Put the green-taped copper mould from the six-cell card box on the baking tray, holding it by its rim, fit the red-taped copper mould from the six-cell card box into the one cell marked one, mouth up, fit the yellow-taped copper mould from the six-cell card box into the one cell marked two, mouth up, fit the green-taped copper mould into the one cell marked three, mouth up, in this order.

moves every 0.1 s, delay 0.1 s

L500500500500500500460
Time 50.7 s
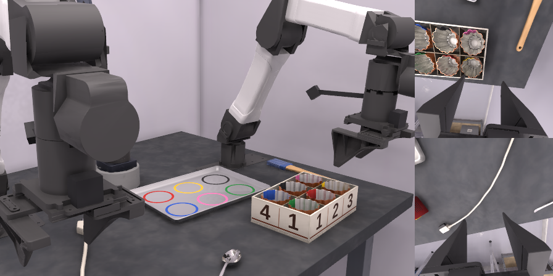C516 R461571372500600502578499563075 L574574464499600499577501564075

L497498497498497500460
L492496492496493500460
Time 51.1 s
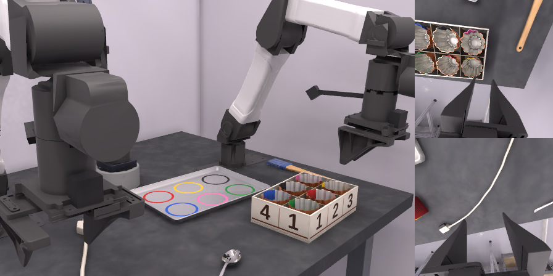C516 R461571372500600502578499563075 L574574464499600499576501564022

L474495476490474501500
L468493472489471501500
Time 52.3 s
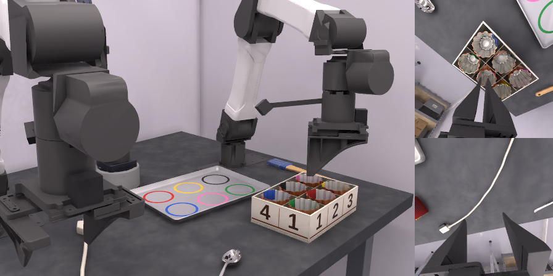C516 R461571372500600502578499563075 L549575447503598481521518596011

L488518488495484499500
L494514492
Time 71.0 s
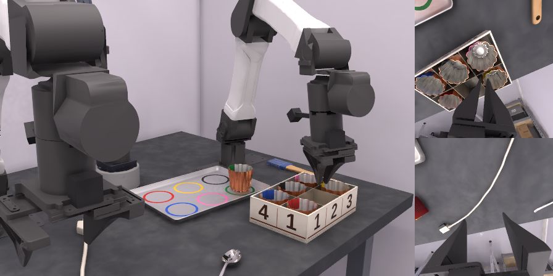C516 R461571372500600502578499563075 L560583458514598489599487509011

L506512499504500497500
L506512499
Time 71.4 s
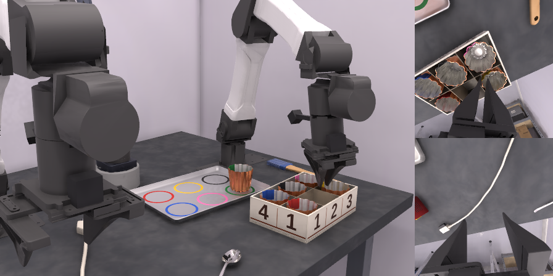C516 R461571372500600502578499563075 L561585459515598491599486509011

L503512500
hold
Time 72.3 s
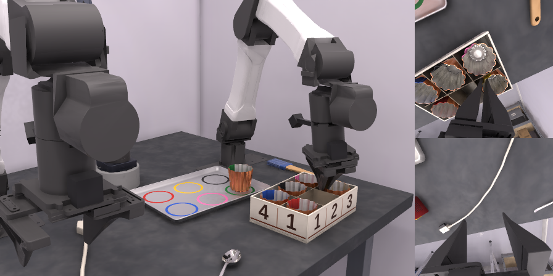C516 R461571372500600502578499563075 L561587459515599494599485508004

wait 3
L500494505501501499500
L498483509500501498500
L498469509
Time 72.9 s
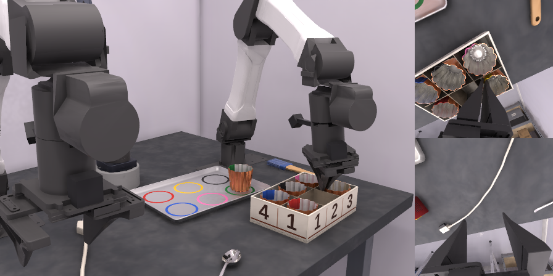C516 R461571372500600502578499563075 L561587459515599494599486508004

L498454508499501498500
L499443505498500498500
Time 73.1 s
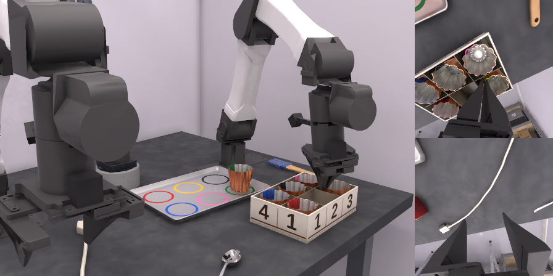C516 R461571372500600502578499563075 L561585460515599495599486508004

L499439501497499498500
L493450495498498500500
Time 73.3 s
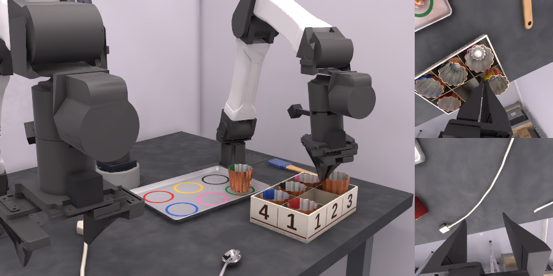C516 R461571372500600502578499563075 L561580460515599494599485508004

L485465491500498503500
L477480487502498505500
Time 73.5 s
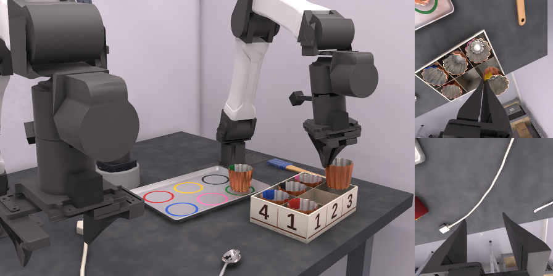C516 R461571372500600502578499563075 L561573458516598491598485509004

L471490481503498506500
L469499476504499506500
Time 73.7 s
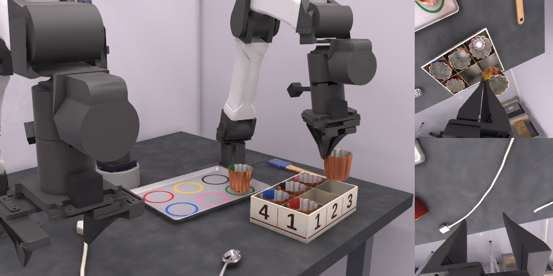C516 R461571372500600502578499563075 L559569456516598490598485510004

L470506474504499506500
L475508472501499504500
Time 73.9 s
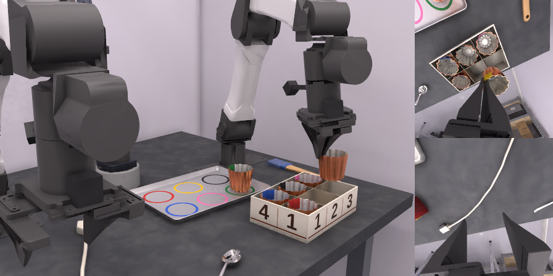C516 R461571372500600502578499563075 L554570452513599492599488509004

L481509472498499503500
L486511481499499502500
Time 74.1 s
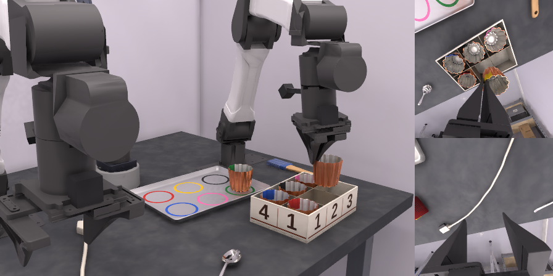C516 R461571372500600502578499563075 L551571448511599492599489508004

L491513491501499502500
L494511495
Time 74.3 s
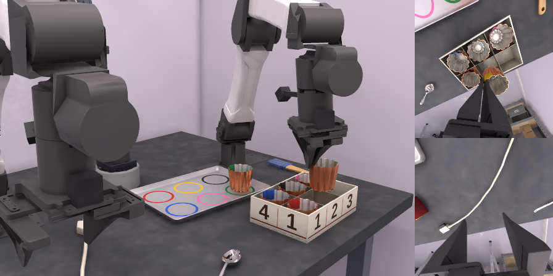C516 R461571372500600502578499563075 L550572447510599492599490508004

L497509497
hold
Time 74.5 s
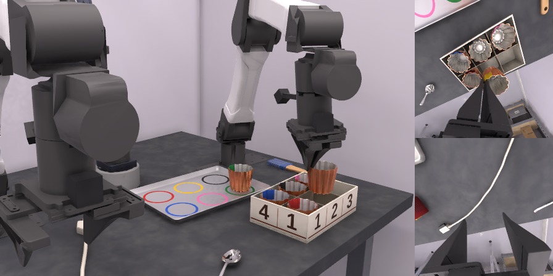C516 R461571372500600502578499563075 L549573447510599493599491509004

hold
L503507498497500499500
L507509498494500498500
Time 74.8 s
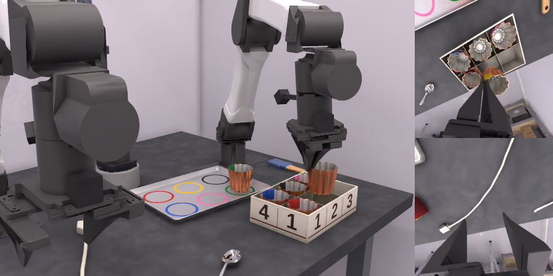C516 R461571372500600502578499563075 L550573447510599492599490509004

L508517499493500498500
L507522498491500498500
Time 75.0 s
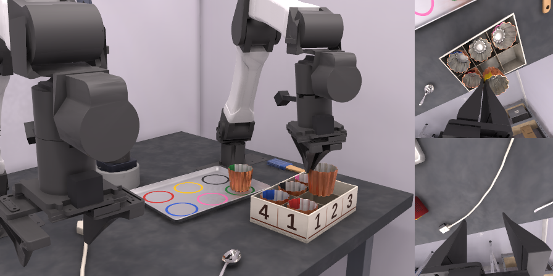C516 R461571372500600502578499563075 L550574447510599493599490509004

L506520498491501498500
L506517497
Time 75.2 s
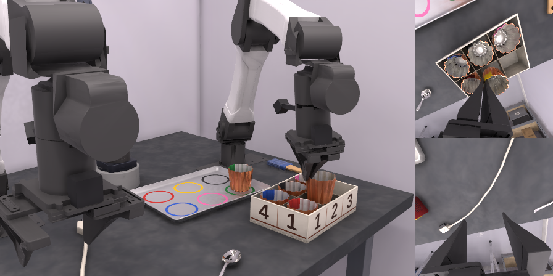C516 R461571372500600502578499563075 L550579448510599493599490509004

L505511495493501498500
hold
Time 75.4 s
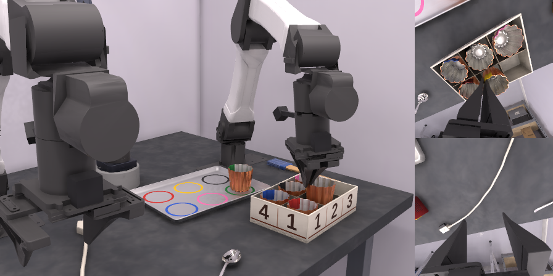C516 R461571372500600502578499563075 L550582449511599491599490509004

hold
hold
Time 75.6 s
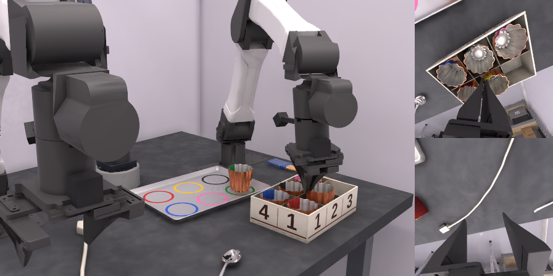C516 R461571372500600502578499563075 L551584449511599490599490509004

L501504496498500501500
L499512498501500502500
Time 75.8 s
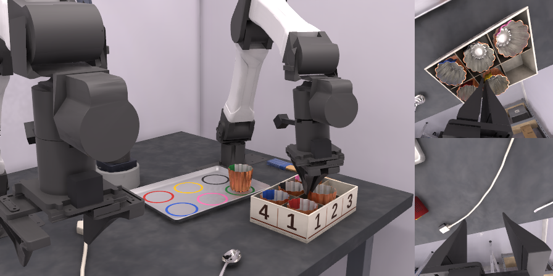C516 R461571372500600502578499563075 L551584448511599489599490509004

L498516498503500503500
L499518499
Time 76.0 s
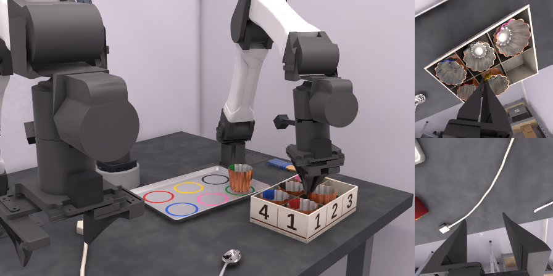C516 R461571372500600502578499563075 L551584448511599488599490509004

L499519499504500502500
L500516499503500502510
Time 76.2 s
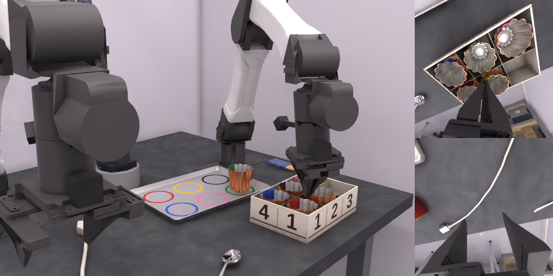C516 R461571372500600502578499563075 L550587448510599491599491509004

L501511499502500501505
hold
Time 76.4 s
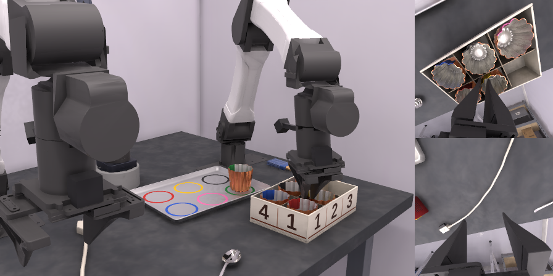C516 R461571372500600502578499563075 L551587448510599491599491509008

hold
hold
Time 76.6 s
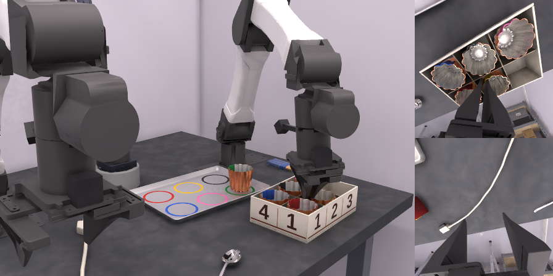C516 R461571372500600502578499563075 L551588448510599492599491509007

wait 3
L497497504500500501500
L496486509499500501500
L497473507497500501500
L496462504495500500500
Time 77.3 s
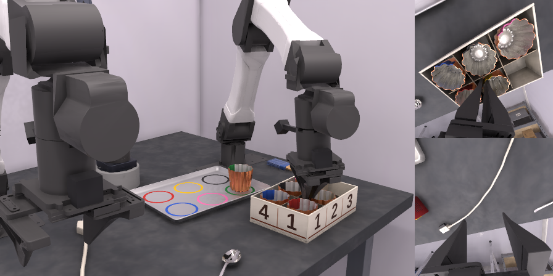C516 R461571372500600502578499563075 L551588448510599492599491509007

L491460507495499500500
L484465510495498501515
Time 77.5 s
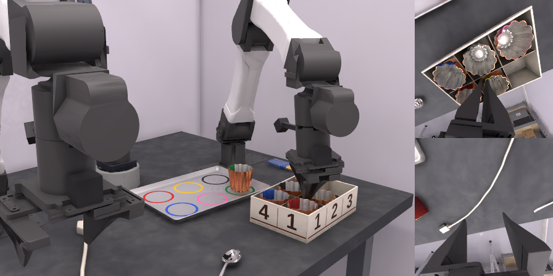C516 R461571372500600502578499563075 L550586449510599492599491509007

L475475515494497501500
L467485523494497501500
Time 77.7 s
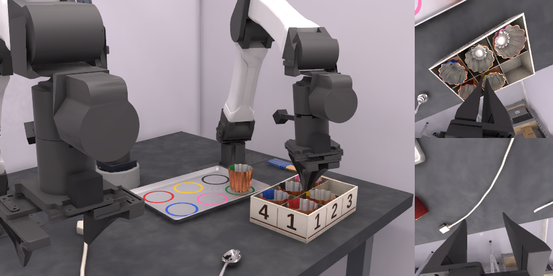C516 R461571372500600502578499563075 L550581449510599489599491509016

L457494536496497501500
L452500546
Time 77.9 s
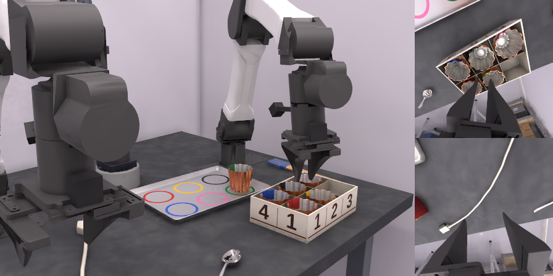C516 R461571372500600502578499563075 L545577452510599486599491510022

L450500553499496501500
L450499559501495501500
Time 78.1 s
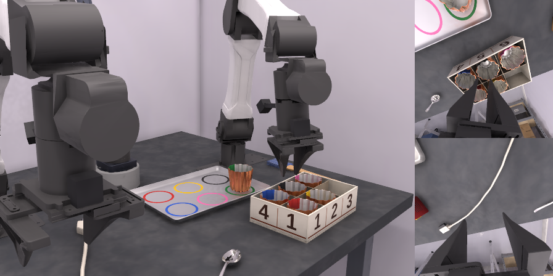C516 R461571372500600502578499563075 L540578457510599487599492510022

L449499559500495501500
L450500556499495501500
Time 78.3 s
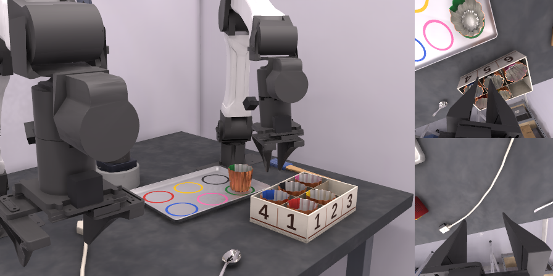C516 R461571372500600502578499563075 L533578465509599487599493510022

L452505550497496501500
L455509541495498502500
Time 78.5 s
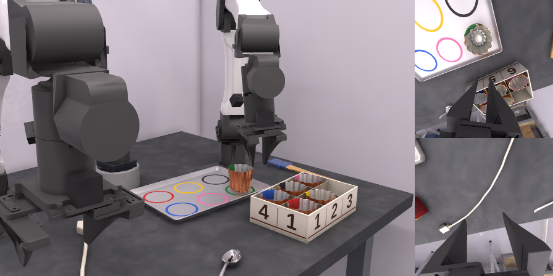C516 R461571372500600502578499563075 L524577474508599486599494510022

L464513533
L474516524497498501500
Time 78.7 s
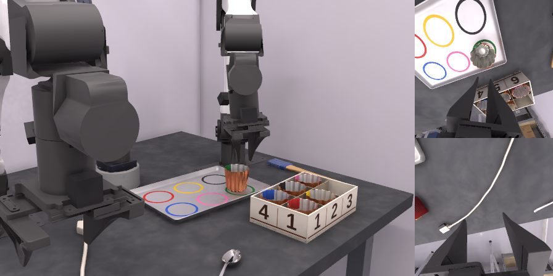C516 R461571372500600502578499563075 L518578480507599485599495509022

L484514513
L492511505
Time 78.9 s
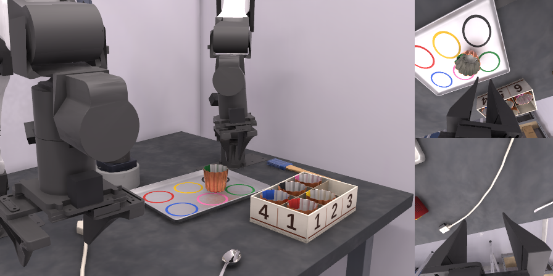C516 R461571372500600502578499563075 L515580484506599485600495508022

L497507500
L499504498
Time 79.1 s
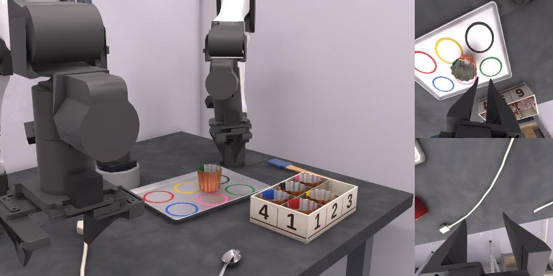C516 R461571372500600502578499563075 L513582486506599486599496509022

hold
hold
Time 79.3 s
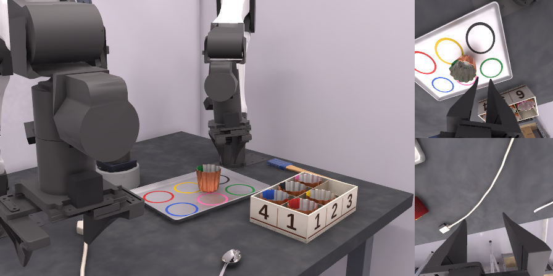C516 R461571372500600502578499563075 L513582485506599485599496510022

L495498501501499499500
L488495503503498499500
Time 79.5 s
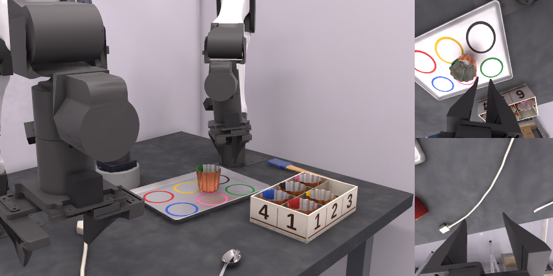C516 R461571372500600502578499563075 L513582485506599485599496510022

L475492504504497501500
L463489503505496502500
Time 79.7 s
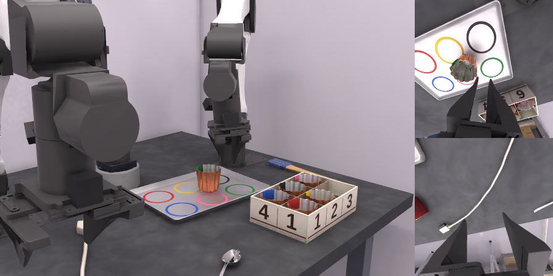C516 R461571372500600502578499563075 L511582485506599485599496510022

L454490497502497504500
L450494493500498505500
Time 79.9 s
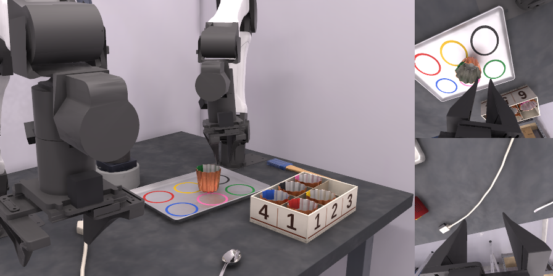C516 R461571372500600502578499563075 L507581486505599487599496509022

L455499495
L463504498500498504500
